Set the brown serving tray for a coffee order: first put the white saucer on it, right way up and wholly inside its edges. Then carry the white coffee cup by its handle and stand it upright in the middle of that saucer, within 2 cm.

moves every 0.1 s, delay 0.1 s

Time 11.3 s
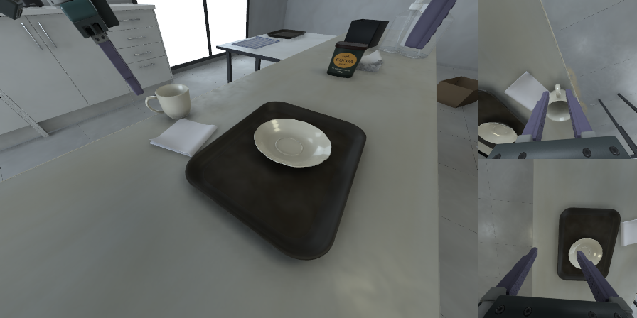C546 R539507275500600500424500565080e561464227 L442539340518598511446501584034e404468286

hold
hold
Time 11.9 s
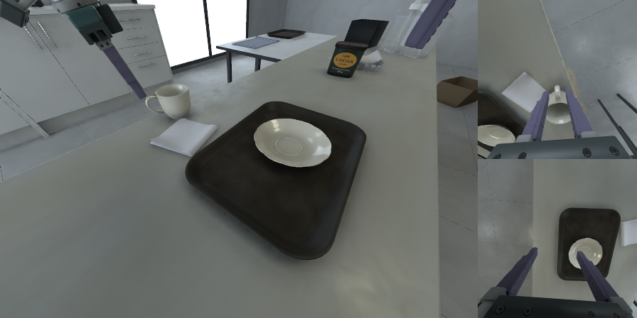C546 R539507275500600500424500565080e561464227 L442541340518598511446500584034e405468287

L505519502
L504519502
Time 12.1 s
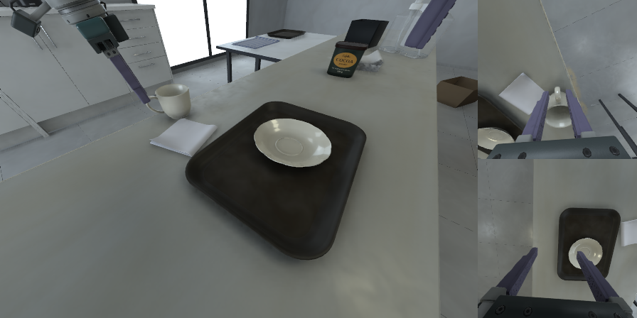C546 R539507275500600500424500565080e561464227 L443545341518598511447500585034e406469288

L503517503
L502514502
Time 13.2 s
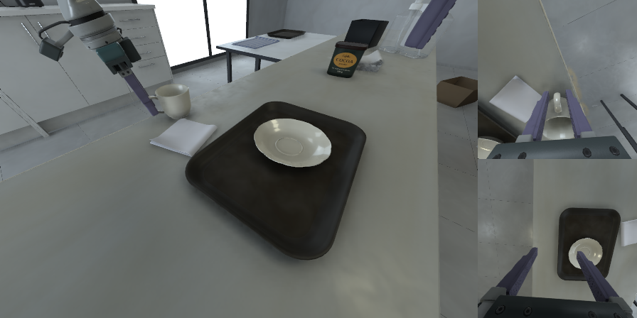C546 R539507275500600500424500565080e561464227 L444552342518598511448500585029e409470291

hold
hold
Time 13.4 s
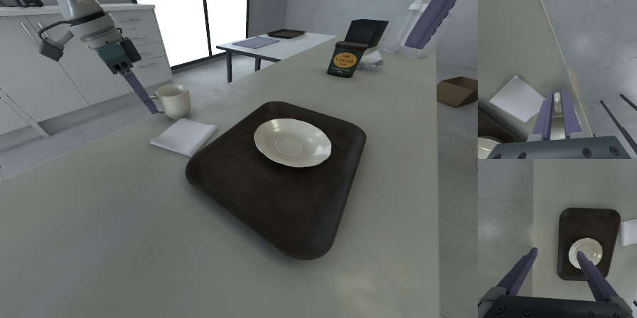C546 R539507275500600500424500565080e561464227 L444552342518598511447500585012e409470291

hold
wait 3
L500496500
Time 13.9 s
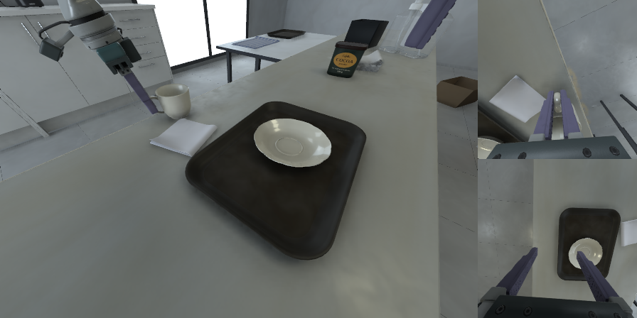C546 R539507275500600500424500565080e561464227 L444552342518598511447500585012e409470291

L500490500
L501480500
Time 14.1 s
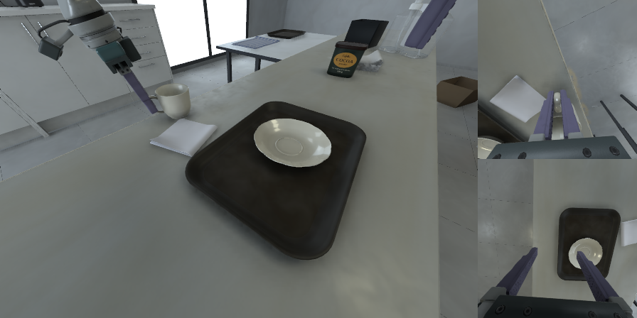C546 R539507275500600500424500565080e561464227 L444552342518598511447500585012e409470291

L505474498500501500500
L514474494500503500500
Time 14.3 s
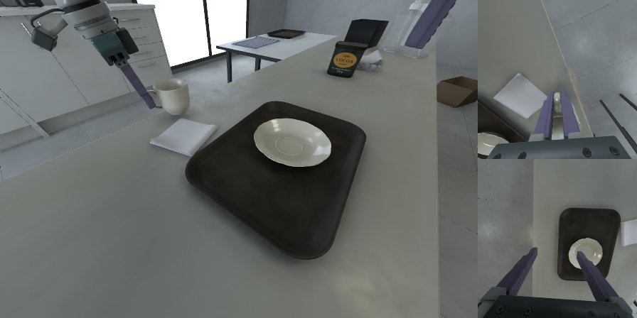C546 R539507275500600500424500565080e561464227 L445547342518598511447500585012e408470290

L526479490500506500500
L540486484500509499500
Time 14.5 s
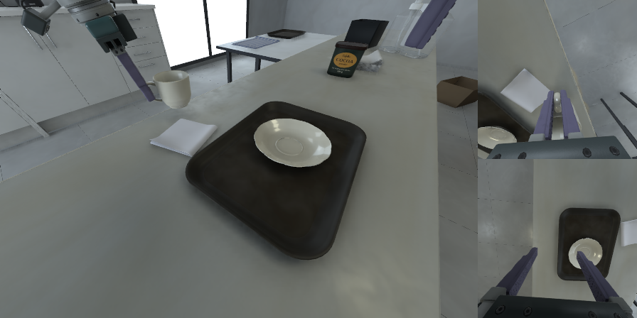C546 R539507275500600500424500565080e561464227 L448543340518598511449500586012e407469289

L551493479500511499500
L558498476500513499500
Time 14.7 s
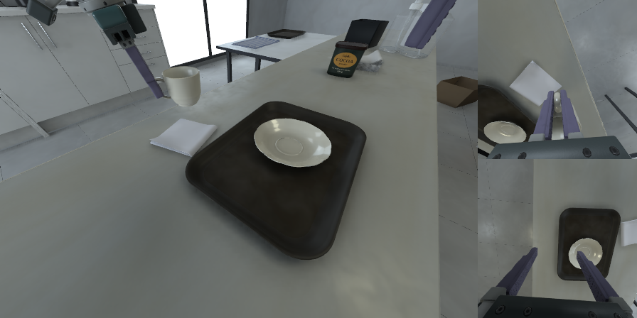C546 R539507275500600500424500565080e561464227 L456540337518598509455500589012e408469290

L561500475500513500500e526499520
L561500475500514500500e531498520
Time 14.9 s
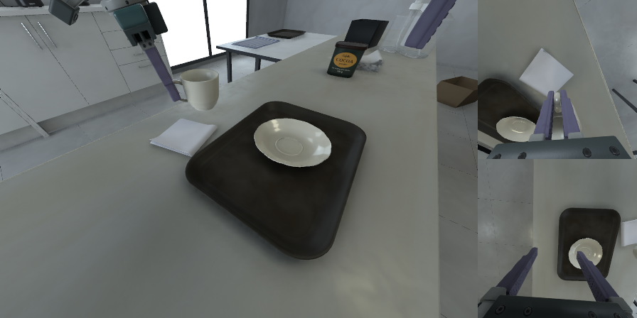C546 R539507275500600500424500565080e561464227 L468540332519598508463500593012e412469293

L560499475500513499500e535499519
L559500475500513499500e539499518
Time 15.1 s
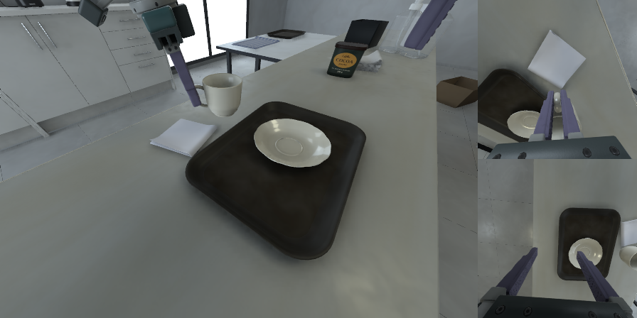C546 R539507275500600500424500565080e561464227 L480540327519598506472499596012e418469297

L559500475500513499500e544500516
L556501477500513499500
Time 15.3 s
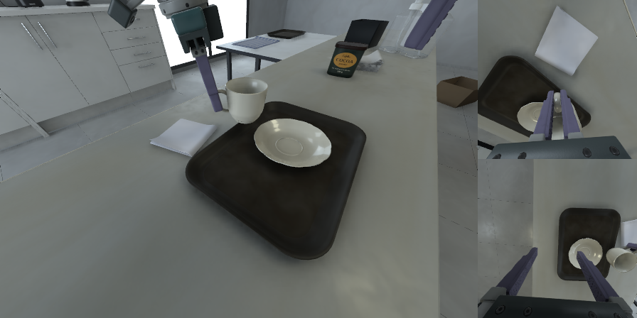C546 R539507275500600500424500565080e561464227 L491541322519598504480499598012e426469301

L551503478499512499500
L540508483500509499500
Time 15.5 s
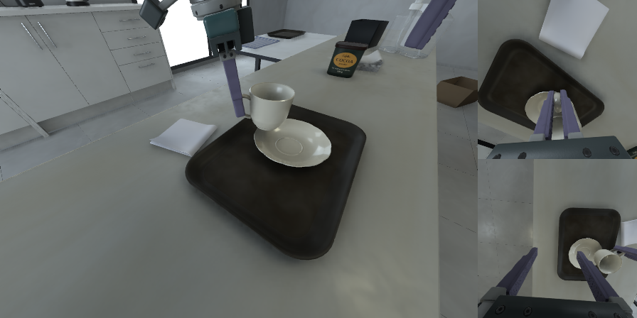C546 R539507275500600500424500565080e561464227 L502541317520598502489500599012e435469304

L528512488500506499500
L514513494
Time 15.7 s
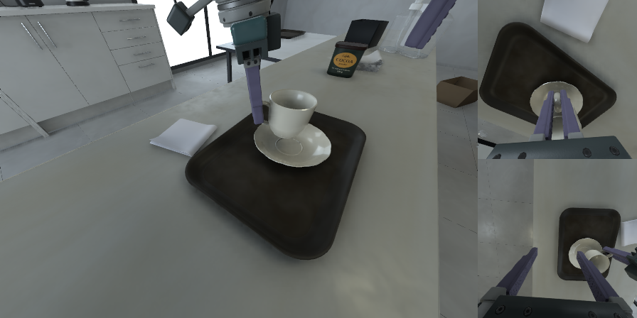C546 R539507275500600500424500565080e561464227 L509543314520598501495500600012e443470305

L505510498
L500506501
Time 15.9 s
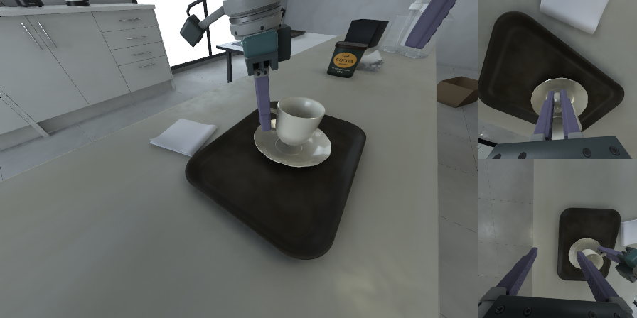C546 R539507275500600500424500565080e561464227 L512545313520598501496500600012e447471305

hold
hold
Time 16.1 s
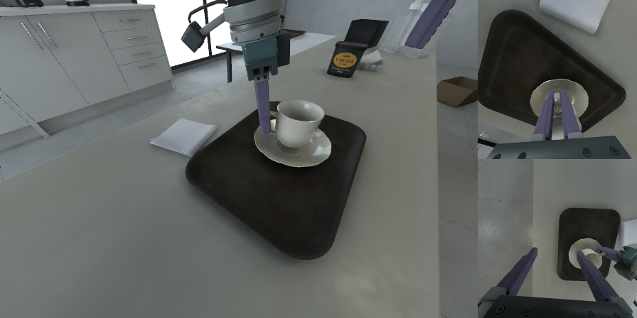C546 R539507275500600500424500565080e561464227 L512546313520598501496500600012e447472305

L500499500
hold
L500501500
L501504501
L501507501
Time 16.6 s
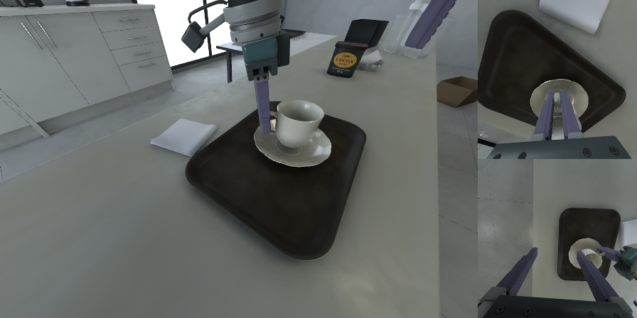C546 R539507275500600500424500565080e561464227 L512546313520598501496500600012e447472305

L501509501
L500508500
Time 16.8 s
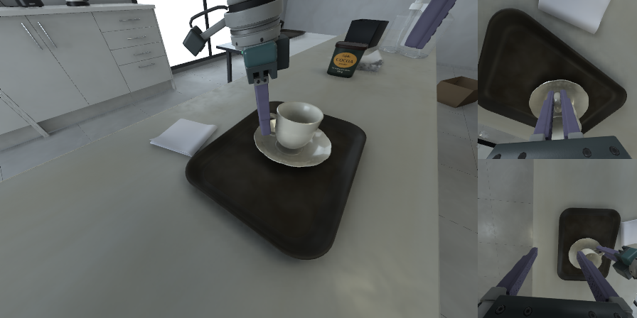C546 R539507275500600500424500565080e561464227 L512548313520598501496500600012e447473305

L500506500
L500503500500501500522
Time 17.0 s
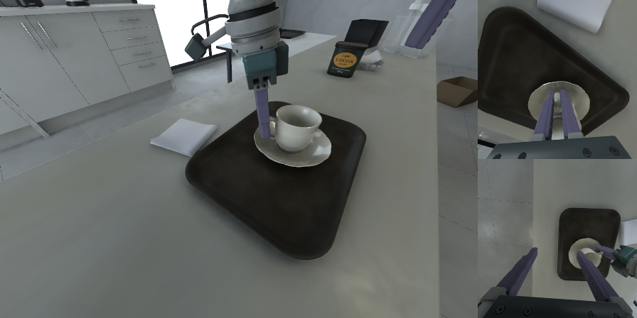C546 R539507275500600500424500565080e561464227 L512550313520598501496500600012e448474305

hold
hold
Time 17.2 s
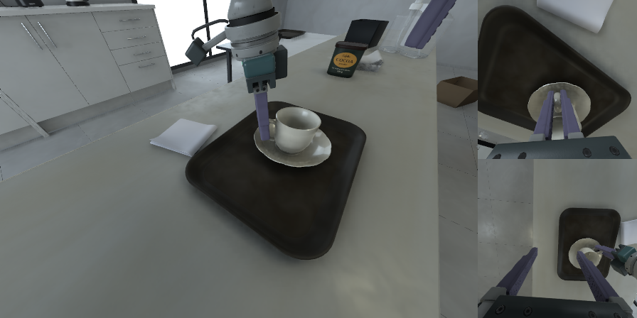C546 R539507275500600500424500565080e561464227 L512551313520598501497500600012e448474305

hold
hold
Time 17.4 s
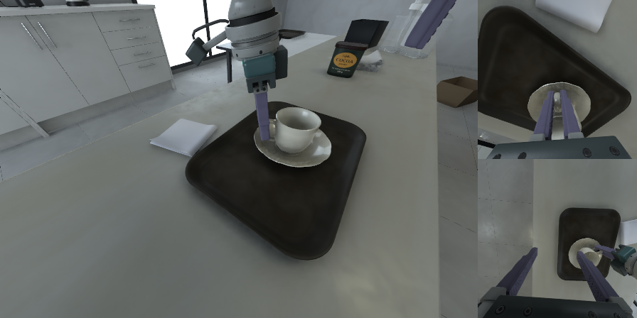C546 R539507275500600500424500565080e561464227 L512551313520598500497500600016e448474305

hold
hold
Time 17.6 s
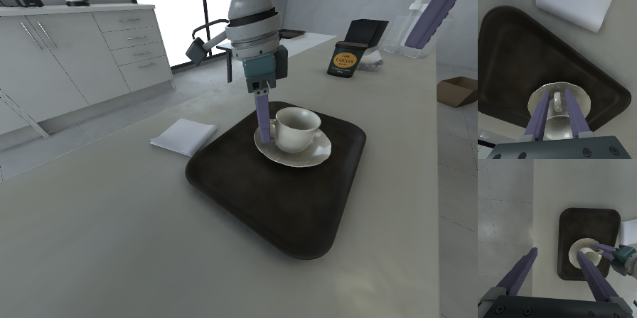C546 R539507275500600500424500565080e561464227 L512550313520598500497500600034e448474305

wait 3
L499495500
L498488500
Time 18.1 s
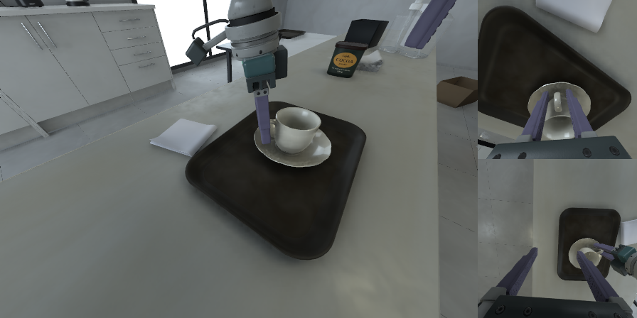C546 R539507275500600500424500565080e561464227 L512550313520598500497500600034e448474305

L495477500
L493468500
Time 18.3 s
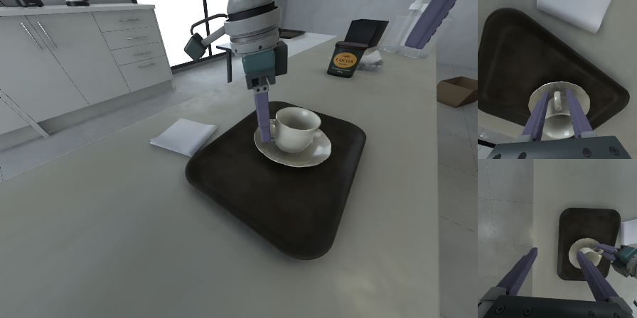C546 R539507275500600500424500565080e561464227 L512548313520598501497500600034e447473305

L492460500
Re500499500 L492458500e487480499
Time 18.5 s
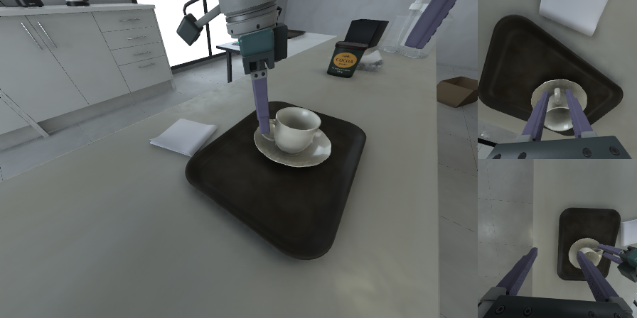C546 R539507275500600500424500565080e561464227 L510543313520598501497500600034e445471305

L493464500e491482499
L494475500
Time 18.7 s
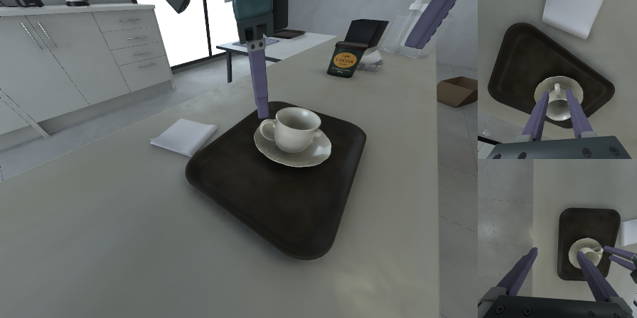C546 R539507275500600500424500565080e561464227 L509534313521598501497500600034e442467305

L497487499
hold
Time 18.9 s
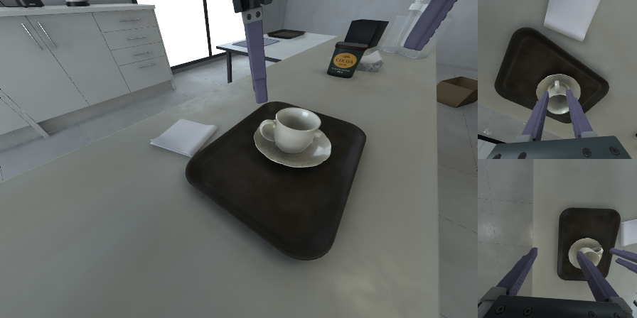C546 R539507275500600500424500565080e561464227 L508529313520598501497500600034e441464305

hold
L500501500
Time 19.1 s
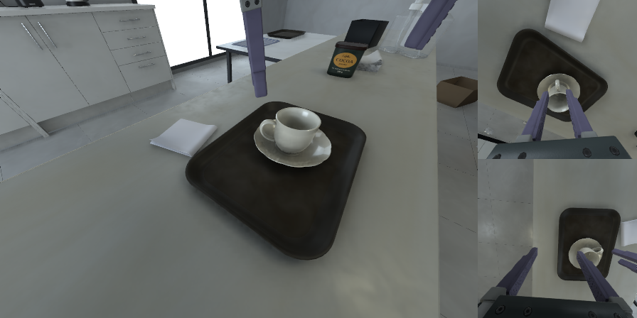C546 R539507275500600500424500565080e561464227 L507527313520598501497500600034e440464305

hold
hold
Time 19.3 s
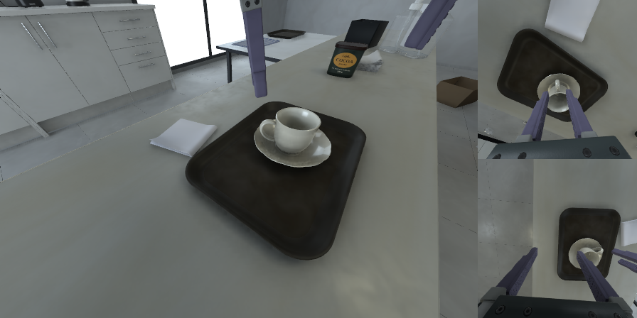C546 R539507275500600500424500565080e561464227 L507527313520598500497500600034e440464305

hold
hold
